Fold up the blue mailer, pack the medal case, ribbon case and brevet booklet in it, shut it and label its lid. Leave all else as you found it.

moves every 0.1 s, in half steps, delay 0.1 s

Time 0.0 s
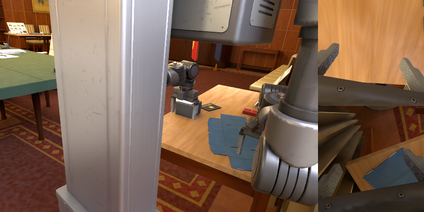C521 R585595396500600500424500565110e557552325 L534595483500600500576500435110e479548429

hold
B500500502
B500500509
B500500518
B500500528
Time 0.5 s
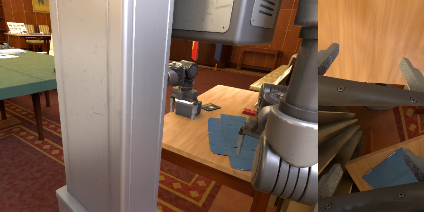C521 R585595398500600500423500564110e557552325 L532595484500600500577500436110e478548429

L497500500 B500500537
B500500546
R499500501 L497500500 B500500553
L498500501 B500500560
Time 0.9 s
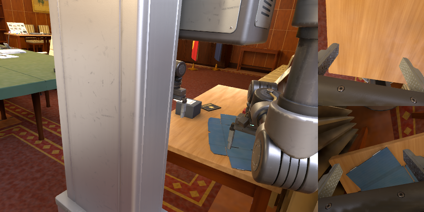C521 R579595409500600500415500553110e561552334 L515595487500600500584500446110e468548425

R498500501 B500500566
B500500573
B500500578
R498498501 L497500499 B500500582
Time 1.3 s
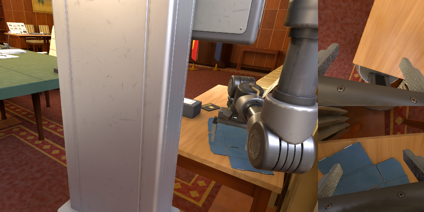C521 R566595425500600500406500535110e564552348 L488595488500600500594500465110e455548418

B500500584
B500500584
B500500586
B500500586
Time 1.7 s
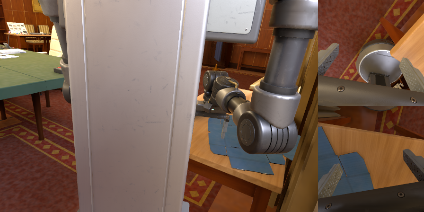C521 R550595438500600500401500515110e565552360 L460595483500600500599500485110e444548409

B500500586
B500500581
B500500579
B500500574
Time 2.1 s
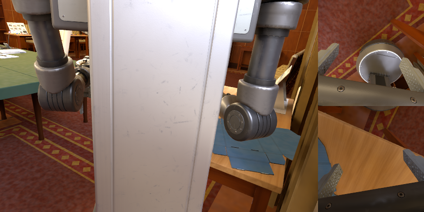C521 R526595449500600500401500488110e561552380 L427595468500600500599500512110e431548391

B500500569
B500500563
R502500500 B500500556
L502500500 B500500548
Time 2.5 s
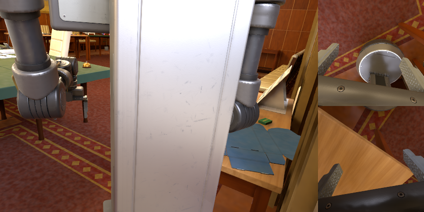C521 R509595452500600500405500469110e555552391 L408595453500600500595500530110e426548378

B500500540
B500500531
L501498502 B500500522
R502500499 B500500512
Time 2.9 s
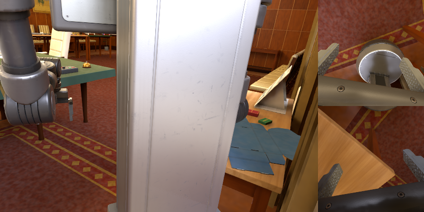C521 R500595453500600500408500460110e552552396 L399595444500600500592500539110e424548371

hold
L502500501
hold
hold
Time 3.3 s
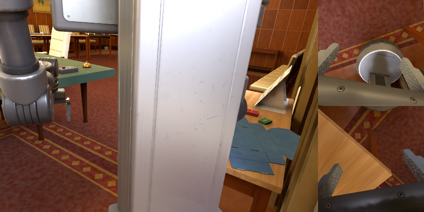C521 R499595453500600500409500460110e551552397 L399595444500600500592500540110e424548371

R500500500
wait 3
R496498505502500501500
R490496518506498500500
R480492536513496500500
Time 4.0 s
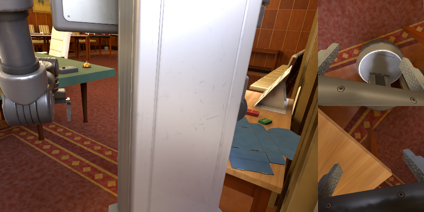C521 R498595454500600502409500459110e552552398 L399595444500600500592500540110e424548371

R473488552518494502500
R466482567523492501500
R460478577527490500500
R456472591533488502500
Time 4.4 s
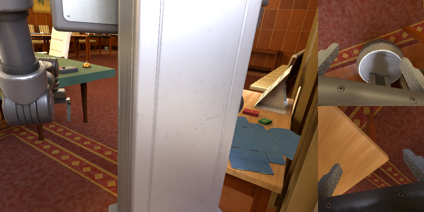C521 R493593464499599513410505456110e552552405 L399595444500600500592500540110e424548371

R453470600537488503500
R454464609539488502500
R454458615541484503500
R452454615543480503500
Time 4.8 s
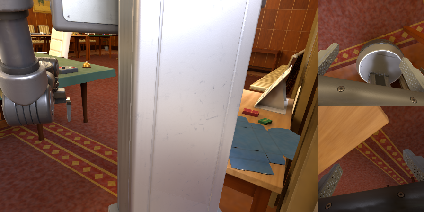C521 R485586483497593537414516452110e555548426 L399595444500600500592500540110e424548371

R446448609542472505500
R434444594542464507500e511428621
R415440569537450510500e504420617
R398444534531438508500e497412613
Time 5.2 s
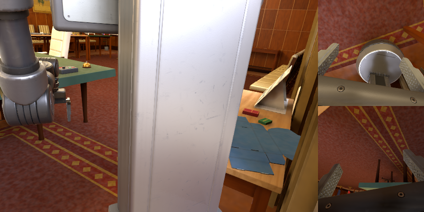C521 R471575505481577561426530439110e558532455 L399595444500600500592500540110e424548371

R393456493522424503500e488412601
R400474457513414498500e483408591
R426496430504412489500e482404582
R466514417494416479500e480400574
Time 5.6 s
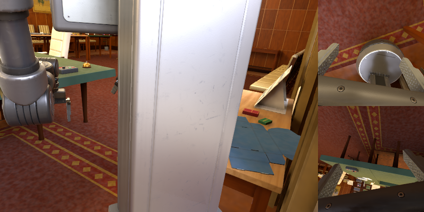C521 R453570500452571551465538414110e555515474 L399595444500600500592500540110e424548371

R511530421489422469500e484396568
R555540436485432462500e489396560
R591542452483444456500e492398552
R617536469480456451500e494398544
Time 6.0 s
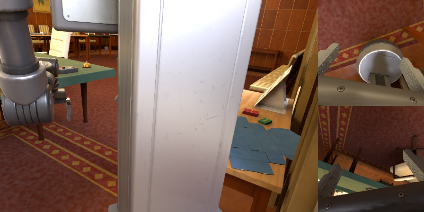C521 R460576488453585523514533407110e553496485 L399595444500600500592500540110e424548371

R633526484481468450500e495410534
R638514496483478450500e496418526
R633504503483484455500e500424521
R623496508486490460500e497432516
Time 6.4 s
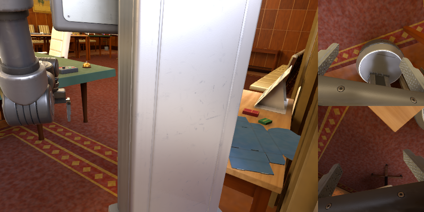C521 R483580487476597508535517408110e553483490 L399595444500600500592500540110e424548371

R607490507488496465500e498444512
R584488506492498472500e498458508
R558490502494500479500e496472505
R533494502495500488500
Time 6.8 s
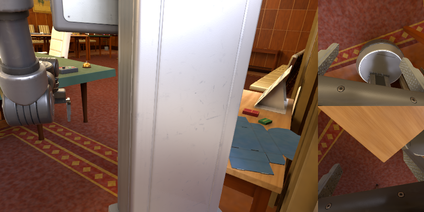C521 R503578489497600501540502408110e554471492 L399595444500600500592500540110e424548371

R515498499
hold
hold
hold
hold
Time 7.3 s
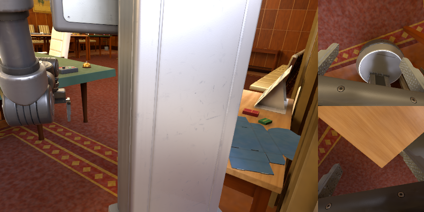C521 R505577489500600500540500408110e554470493 L399595444500600500592500540110e424549371

hold
R498500499
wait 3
L501498503
L501494509503504503500
L505486525506510506500
L508476540510518509500
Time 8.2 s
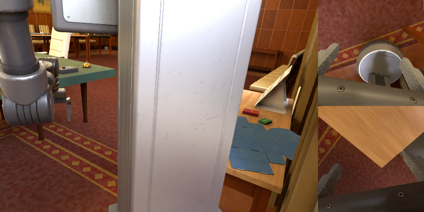C521 R505577489500600500540500408110e553470493 L399595445499600501592501539110e423548371

L515466557514526515500
L523456571519534519500
L534446583522542522500
L546436591525550525500
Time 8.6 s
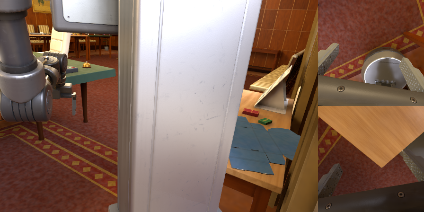C521 R505577489500600500540500408110e553470493 L402588456490599512597507522110e419547375

L562430594527558528500
L580428591529564528500e472478541
L599428583529570528500e471474545
L613436566526576530500e467472544
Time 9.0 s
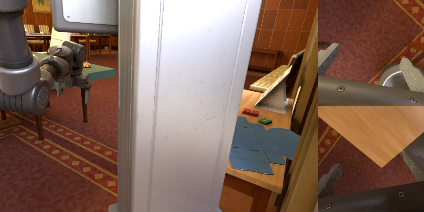C521 R505577489500600500540500408110e553470492 L415575474481592535596525486110e413543383

L627448543524582531500e461472542
L633464518519588531500e459470541
L632484488513590532500e457466541
L621504464506590533500e457460541
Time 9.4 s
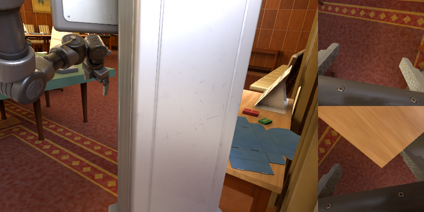C521 R505578489500600500540500408110e553470492 L436566481486583555574546451110e407538389

L598516445500580532500e456454545
L570520441499566529500e456448551
L544518441497552522500e456438557
L523522442492536510500e453428560
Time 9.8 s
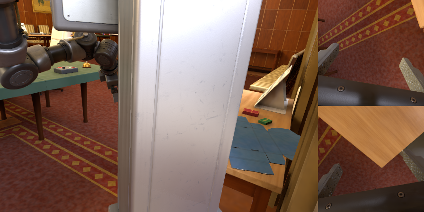C521 R505577489500600500540500408110e553470492 L455567473499579561528559424110e398530398

L506524441485516493500e450418557
L493530437475498479500e451414554
L479530436464482474500e455414547
L467528434460472474500e460418540
